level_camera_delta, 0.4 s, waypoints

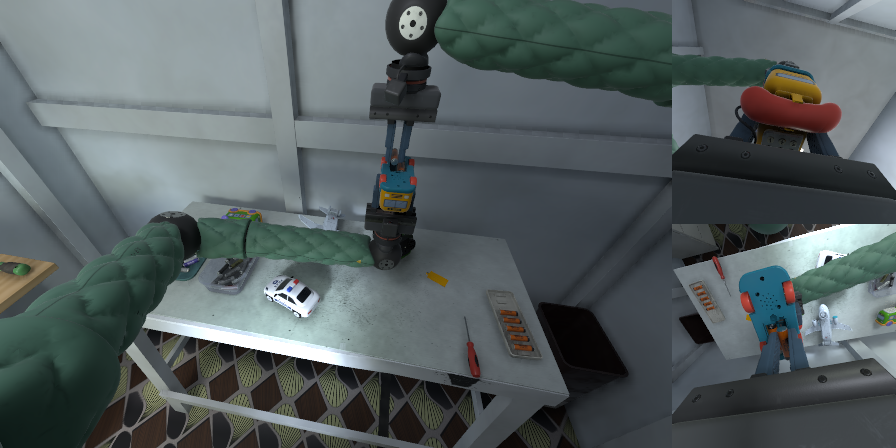R 115 233 494, -1 100 1, -99 -1 16, 13. L 122 291 488, 0 -100 0, -99 0 16, 57. Base. Head 9 39. Camera 689, 0 64 77, 100 0 0

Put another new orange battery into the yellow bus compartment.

R500502500500500500498 L500500500499501500490 B500500499 E502497
